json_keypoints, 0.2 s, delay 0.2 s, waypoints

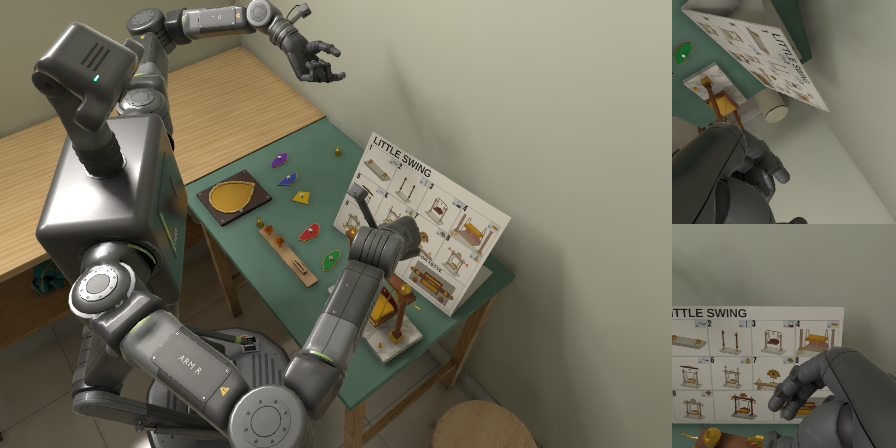R 472 -57 331, -22 52 -82, 94 34 -3, 16, tips 15 31 125, 24 62 126, 7 63 125, -10 40 66, -21 39 59. L 433 314 488, 62 -72 31, -19 25 95, 20, tips 15 -22 124, 15 -72 126, 6 -44 74, -10 -40 66, -21 -39 60. Base. Camera 297 -648 1110, 9 63 -77, 99 -13 0
{"right": {"points": [498.5, -120.2, 430.1, 455.5, -63.6, 331.8, 489.4, -51.4, 330.5], "thumb": [15.1, 31.2, 124.6], "index": [24.0, 62.0, 125.8], "middle": [6.6, 62.5, 124.8], "ring": [-9.8, 40.0, 65.9], "little": [-21.0, 39.5, 59.2]}, "left": {"points": [359.0, 400.3, 450.5, 429.1, 318.7, 507.4, 436.9, 308.7, 469.1], "thumb": [14.7, -22.4, 124.4], "index": [15.2, -71.7, 125.7], "middle": [6.1, -43.6, 73.9], "ring": [-9.8, -40.1, 65.9], "little": [-21.0, -38.8, 60.1]}, "base": [0.0, 0.0, 0.000]}

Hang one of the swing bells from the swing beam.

{"right": {"points": [499.0, -120.1, 430.7, 456.0, -63.4, 332.4, 489.9, -51.2, 331.2], "thumb": [15.1, 31.1, 124.6], "index": [24.0, 61.8, 125.9], "middle": [6.6, 62.2, 124.8], "ring": [-9.9, 40.9, 64.7], "little": [-21.5, 39.6, 58.2]}, "left": {"points": [336.0, 393.1, 458.4, 431.3, 345.1, 516.9, 432.2, 323.0, 483.6], "thumb": [15.0, -22.7, 124.4], "index": [14.9, -71.0, 125.6], "ring": [-9.7, -39.7, 65.5], "little": [-20.8, -38.7, 60.1]}, "base": [0.0, -0.1, 0.000]}
